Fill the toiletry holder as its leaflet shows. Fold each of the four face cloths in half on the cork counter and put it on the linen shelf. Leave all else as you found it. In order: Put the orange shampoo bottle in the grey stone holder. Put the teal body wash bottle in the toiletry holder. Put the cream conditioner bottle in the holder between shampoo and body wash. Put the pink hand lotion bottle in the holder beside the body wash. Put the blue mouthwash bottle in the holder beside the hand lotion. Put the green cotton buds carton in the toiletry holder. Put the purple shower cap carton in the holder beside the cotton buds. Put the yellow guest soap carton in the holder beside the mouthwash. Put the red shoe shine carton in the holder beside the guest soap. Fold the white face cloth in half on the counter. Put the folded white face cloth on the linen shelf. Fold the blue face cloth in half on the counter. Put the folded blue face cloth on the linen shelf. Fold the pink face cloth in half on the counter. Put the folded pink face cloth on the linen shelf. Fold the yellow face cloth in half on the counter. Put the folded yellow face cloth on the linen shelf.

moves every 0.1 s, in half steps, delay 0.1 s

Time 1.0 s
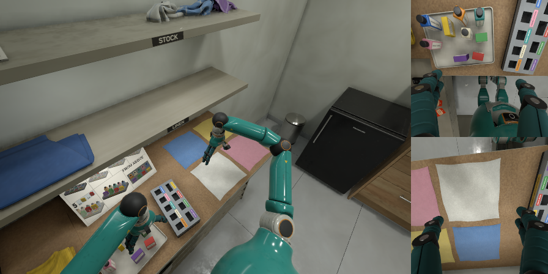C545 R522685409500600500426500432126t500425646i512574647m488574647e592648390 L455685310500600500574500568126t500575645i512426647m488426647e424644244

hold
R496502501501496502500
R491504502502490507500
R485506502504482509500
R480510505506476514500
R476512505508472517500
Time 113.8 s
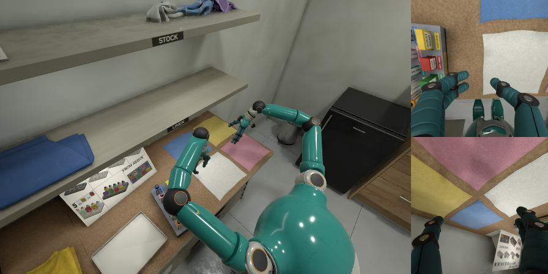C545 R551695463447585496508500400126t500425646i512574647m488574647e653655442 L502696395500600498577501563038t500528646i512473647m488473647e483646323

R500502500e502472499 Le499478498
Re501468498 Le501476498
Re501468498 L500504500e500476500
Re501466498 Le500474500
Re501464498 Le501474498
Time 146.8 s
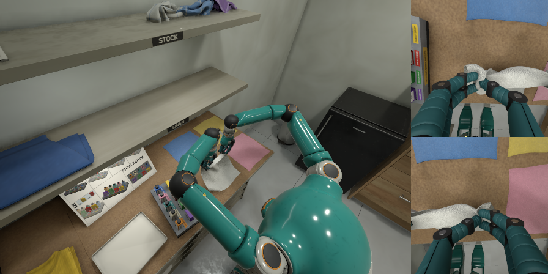C545 R536702429497600503571500570000t500495642i512507645m488506644e611636438 L511703404497600504571500570000t500508643i512490645m488491644e489635332

R474524526503500503500 L473524528503500503500
R474524526503500503500 L473524528503500503500
R473524528 L473524528
R475524528503500503500 L473524528503500503500
R473524528 L473526528
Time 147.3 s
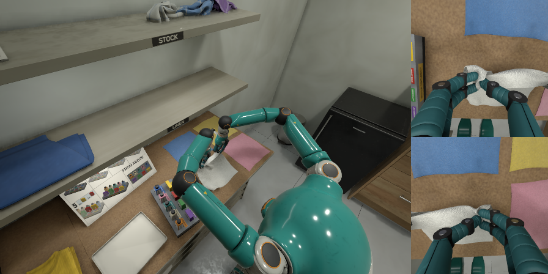C545 R528708437495600505571500570000t500495642i512507645m488506644e606641437 L504709412495600506571500570000t500508643i512490645m488491644e490641336

R473524528503500503500 L474524526503500503500
R476524526 L474524524
R479520521501500502500 L477518521501500502500
R485514515501500502500 L485514516
R493506508 L493508508
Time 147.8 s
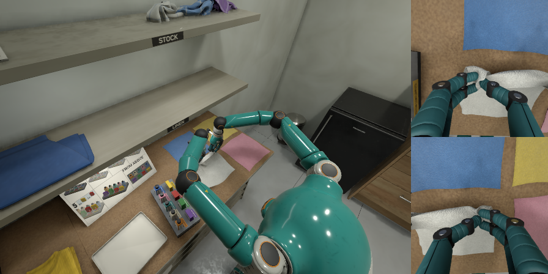C545 R522714443493600507571501570000t500495642i512507645m488506644e601645436 L498715418493599507571500570000t500508643i512490645m488491644e492645340

R497502503502500501500 L499502502502500501500
hold
hold
hold
R506498493 L504498495498500499500
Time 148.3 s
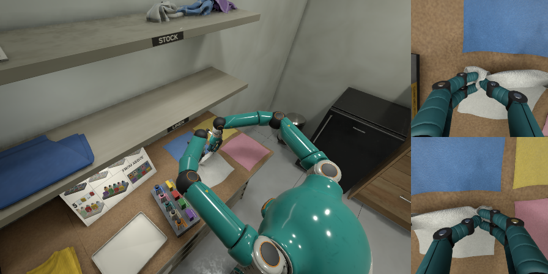C545 R522714443493599507571500570000t500495642i512507645m488506644e600646436 L498715418492599508571500570000t500508643i512490645m488491644e492646340

R512494487499502498500 L509496490
R518492480497502497500 L515492484497502497500
R522492475495502496500 L519492476497504495500
R523494471495504496500e514482502 L522494475497504497500
R523498471497504497500e516484503 L522498473495504496500
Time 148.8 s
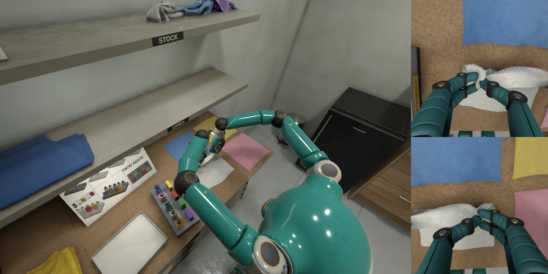C545 R527713438495600505573500569000t500495642i512507645m488506644e604643437 L502713414495600506573500569000t500508643i512490645m488491644e490644337

R525502470497502497500 L523502471495502496500
R527506470495502494500 L525506472497502497500
R525510470495500494500 L525510472497500497500e493490488
R525514470497500497500 L525512470495500494500
R525516470497500497500 L525516472
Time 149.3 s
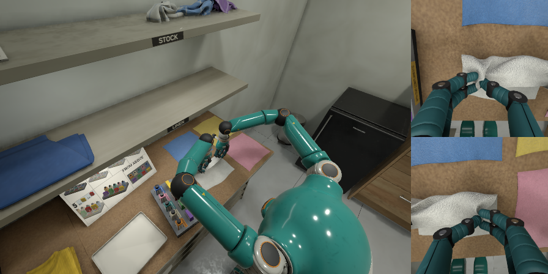C545 R534715429498600502574500568000t500495642i512507645m488506644e607642438 L509715406498600502573500568000t500508643i512490645m488491644e488642334

R525518472497500497500 L524518474497500497500
R522518473496500499500 L522518475
R521520477498502499500 L519520478498502499500
R519520478498504499500 L516520480498504499500
R519520478 L516520482
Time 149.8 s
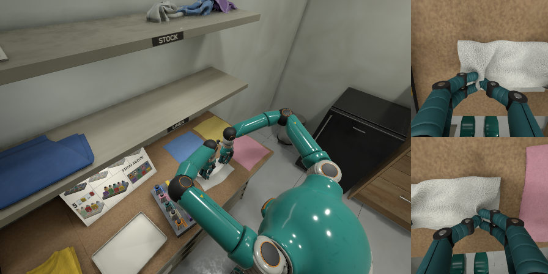C545 R540720422500600500575500567000t500495642i512507645m488506644e610643440 L514720399500600500574500567000t500508643i512490645m488491644e486643332

R518520480500504500500 L515520484500504500500
R516520480 L515522484
R516520482500502500500 L513522485501504498500
R513520485 L512520489
R509520490500502500500 L509518492
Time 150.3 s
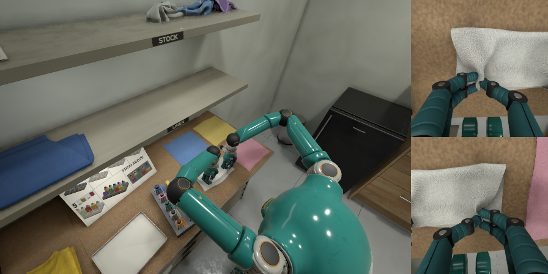C545 R544725417500600500576500565000t500495642i512507645m488506644e612645441 L518726395501600500576500565000t500508643i512490645m488491644e485645331

R506518493 L506516493
R506514495 L504514495
R503510497 L503510497
hold
R500502500
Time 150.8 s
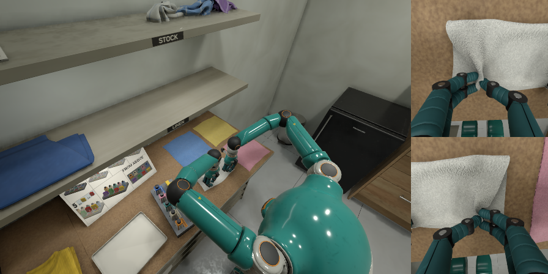C545 R545729416500600500576500564000t500495642i512507645m488505644e612646441 L519729394501600500576499565000t500508643i512490645m488491644e485647331

L500500500
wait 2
R500502500 L501502498
R502504499e495492496 L502506499
R503508497e500498500 L503508497
R503506497t500517491e500500500 L502508494m500511496
R506506500t500512495i500489495m500490496e500502500
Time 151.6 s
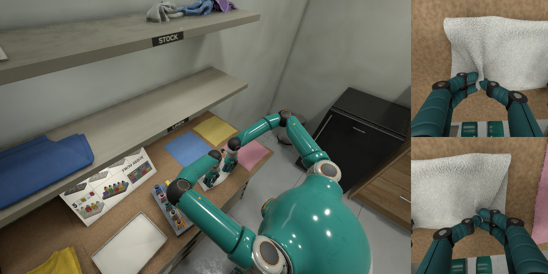C545 R546730416500600500576500564000t500495642i512507645m488506644e612646441 L520731393501600500576500565000t500508643i512490645m488491644e484648331

Rt500500501i500499499m500500499e504500501 L499500498
R506504502t500492503i500505501m500506502 L497502497499500502500t500491496i500508497m500507497
R505502504t500488503i500508501m500509502 L497502497t500501500i500501500m500499500
R505502504t500487503i500509502m500510502 L497502497t500507503i500495502m500494502
R503502503t500488503i500509502m500506501 L495500496t500510503i500492502m500491502
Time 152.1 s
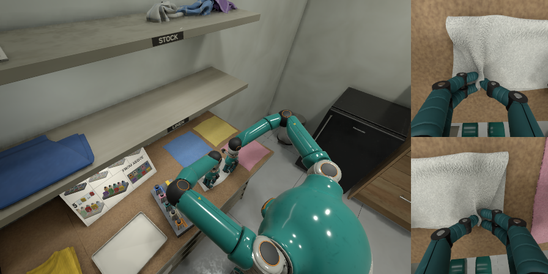C545 R547730416500600500577500564010t500486645i512513646m488514646e613646441 L519731392500600500576500565003t500510644i512489645m488490645e484647331

R501502502t500489502i500505501m500504500 Lt500511502i500491501m500490502
R501502502t500489502i500504500m500504500 L496500499t500510501i500492501m500492501
R501502502t500489501 L496502499t500510501i500492501m500492501
R501502502t500489501i500504500m500504500 L497502497t500510501i500491501m500492501
R501502502m500503500 L497502497i500492501m500492501
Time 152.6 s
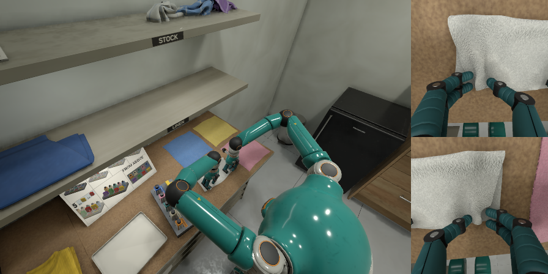C545 R548730417500600500577500564027t500476646i512520647m488520647e614646441 L518731392500600500576500565027t500524646i512479647m488479647e484647330

R502502501t500491501i500504500m500504500 L497502497t500508500i500491500m500491500
R502502501t500493500 L497502497i500493500
R503502503t500492500i500505500m500505500 L496502499t500506500i500492500m500493500
Rt500494500 L494502498t500504500m500495500
R501502502t500494500i500505500m500505500 L495502496
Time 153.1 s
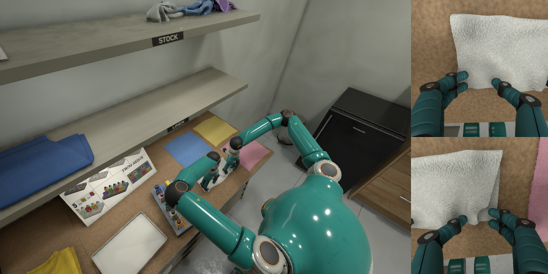C545 R549730418500600500576500564040t500468645i512525647m488525647e615646442 L517731391500600500576500565044t500532646i512471646m488470647e483647329

R501500502m500503500 L495502496t500500499i500499500m500499500
R503498503t500497500i500504500 L496498499t500493498i500505499m500505499
R501486504i500499500m500499500 L496486499t500485497i500510498m500511498
R497472503t500507499i500494499m500494499 L496472501t500480494i500515496m500516496
R497464503t500515497i500488497m500489497 L498464501t500503502i500498501m500498501
